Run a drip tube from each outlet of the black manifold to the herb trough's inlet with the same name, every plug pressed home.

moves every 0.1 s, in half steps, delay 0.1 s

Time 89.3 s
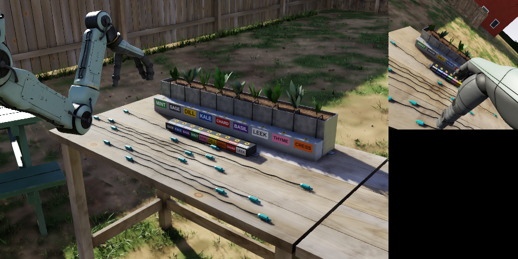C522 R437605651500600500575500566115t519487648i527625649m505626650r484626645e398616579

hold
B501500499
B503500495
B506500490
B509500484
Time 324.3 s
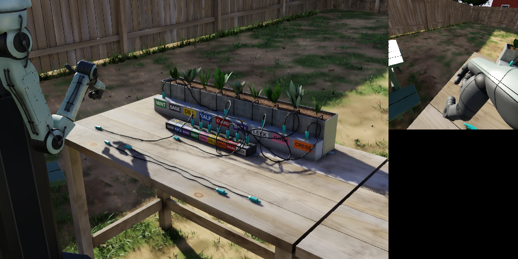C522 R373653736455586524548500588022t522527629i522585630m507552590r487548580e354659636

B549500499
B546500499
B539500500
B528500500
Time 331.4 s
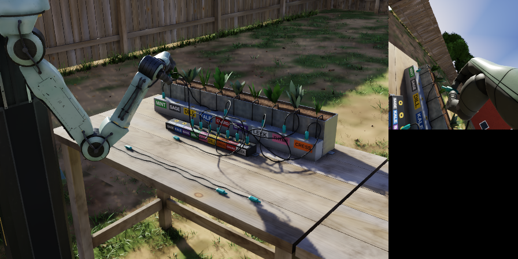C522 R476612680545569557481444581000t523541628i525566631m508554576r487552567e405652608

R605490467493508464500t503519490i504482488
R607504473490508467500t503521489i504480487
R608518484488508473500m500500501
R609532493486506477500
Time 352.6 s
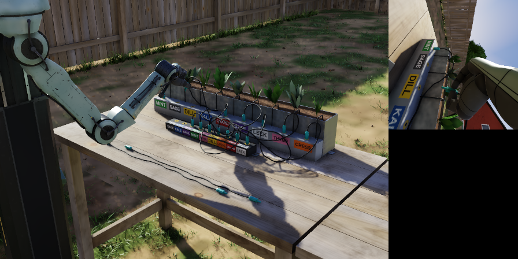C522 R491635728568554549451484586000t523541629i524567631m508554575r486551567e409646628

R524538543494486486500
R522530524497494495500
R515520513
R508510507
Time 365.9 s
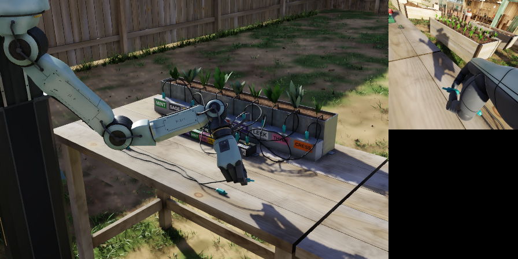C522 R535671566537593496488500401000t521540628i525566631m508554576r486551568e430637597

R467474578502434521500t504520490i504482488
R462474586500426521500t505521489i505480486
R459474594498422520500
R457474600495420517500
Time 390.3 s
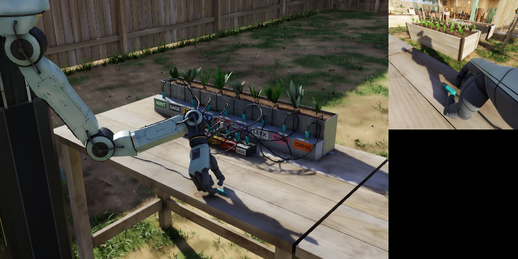C522 R515682569546586480460500408016t522532629i523581631m508553589r486549580e413649601

R501508498t500501500i501495500
Rt499502500i500495500
R501506498t499504500i500495500
Rt499504501i500495500
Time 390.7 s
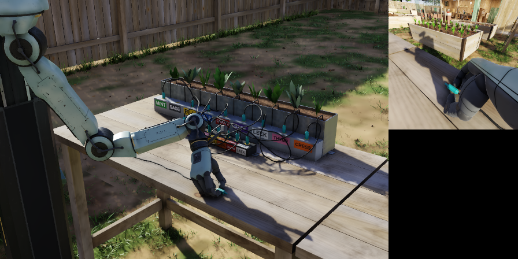C522 R516684569548586480461500408011t523533628i524575631m508553589r486549580e412649601

R499504497t499504501i500495500
R498502499t499504500i500495500
Rt499504500i501495500
R501502498t499501499i500498499
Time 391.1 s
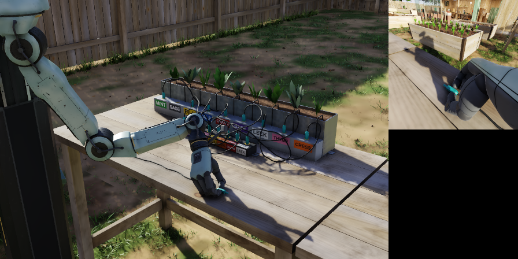C522 R516684569547586480461500408005t523537629i524569631m508553589r486549580e412649601

Rt500504498i501495497m500500497r500500498
Rt501508496i502492494m500499496r500500496
Rt501510496i502491495
Rt500507498i501493497m500500496r500500497
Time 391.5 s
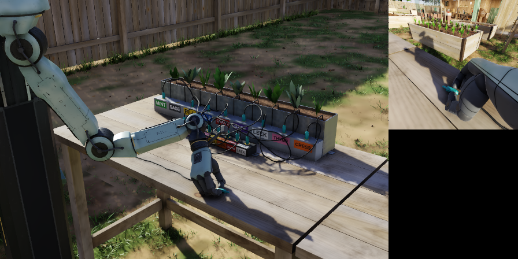C522 R516684568547586480461499408002t523539628i525567630m508553587r486549578e412649601

Rt500504500i500495499m500500496r500500497
Rt501504499m500500496r500500497
R499498502t502509497i502491495m500500496r500501497
R499492502t502514494i503487492m500500496r500501497
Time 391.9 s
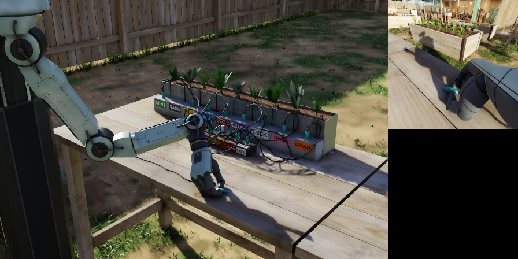C522 R516684568547586480461499408001t522539628i525566631m508552582r486549573e412649601

R500482500t502511496i502490494m500500496r500501497
R499470502502496501500t502508497i501492495m500501497r500501497
R494456519502484507500r500501497
R488448536502470513500m500501499r500501498
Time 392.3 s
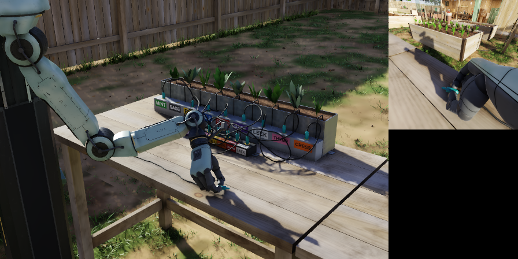C522 R516680569547586481462500407000t522540628i525566631m508553577r486550570e413649601

R484446556500452519500t502509496i502490494m500501499r500501499
R481448572499440523500t503512495i503489493
R480454582498434525500t503514494i503487492
R481456586496428524500t503516493i502485490
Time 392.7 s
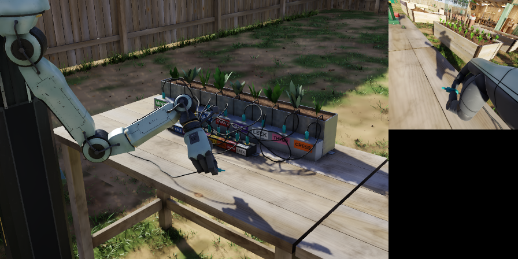C522 R512669581539592496496497400001t522540628i526566631m508554576r486551568e408651603

R477460591495424523500t504518491i502482488
R475460599491420522500t504519490i504481487
R475460603488414519500
R473462609485412514500t504521490i505480487
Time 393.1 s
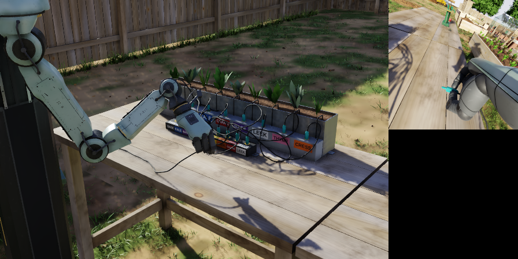C522 R506659602520598508552496415000t522541628i525566630m508554576r486551568e405653606

R472466613484410510500
R469468616481410507500
R467472617479410502500
R466476619478410495500
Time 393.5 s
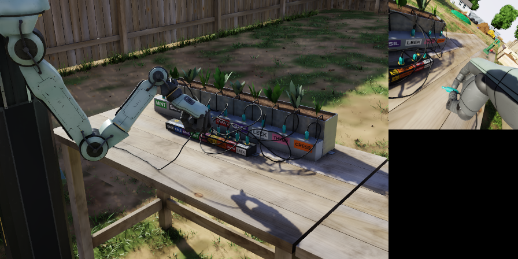C522 R499652627507600502594494468000t522541628i525566631m508554576r486551568e403653610

R466480619476412490500
R462486618476412484500
R460490617477414480500
R460494619477416474500
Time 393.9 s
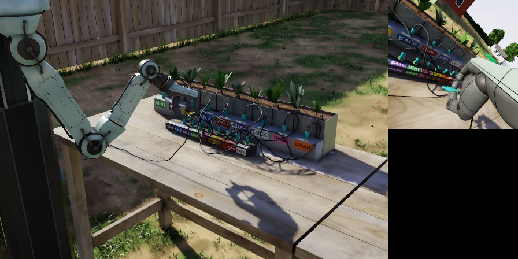C522 R491647653518598489592487536000t522541628i525566631m508554576r486551568e400653615

R460500619477418467500
R458506617479422462500
R457510614482426458500
R458514612482430457500
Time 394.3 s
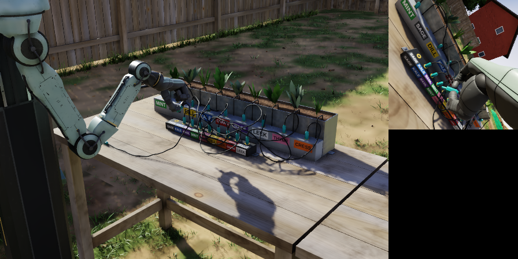C522 R483646679548587491549482586000t522541628i525566631m508554576r486551568e393655617

R461518607486434453500
R467526603488440452500
R472534594492446453500
R489544574495460465500
